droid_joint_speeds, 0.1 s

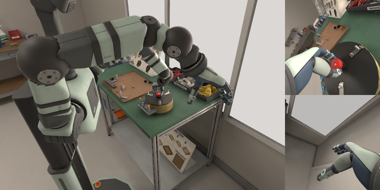R joints 168 24 26 92 45 -36 -29, 525 -250 458, 0 0 -100, 100 0 0, 81, tips 13 -10 103, 18 89 104, 3 89 105, -11 90 102. L joints 122 -1 -1 94 41 -42 97, 457 351 107, 0 0 -100, 52 -86 0, 33, tips 13 -16 105, 20 -62 106, 5 -62 106, -8 -34 55. Torso joints 797. Base. Camera 336 -665 762, 1 84 -54, 100 -6 -7

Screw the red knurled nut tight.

[0.00, 0.00, 0.00, 0.00, 0.00, 0.00, 0.00, 0.00, 0.000, 0.000, 0.000, 0.000, 0.000, 0.000, 0.000, 0.000, 0.000, 0.000, 0.000, 0.000, 0.28, -0.18, -0.10, 0.78, -0.38, 1.28, -0.85, 0.80, 0.002, -0.074, -0.024, -0.005, 0.031, -0.014, 0.001, 0.020, -0.018, 0.000, 0.000, 0.000, 0.000, 0.000, 0.000, 0.00]
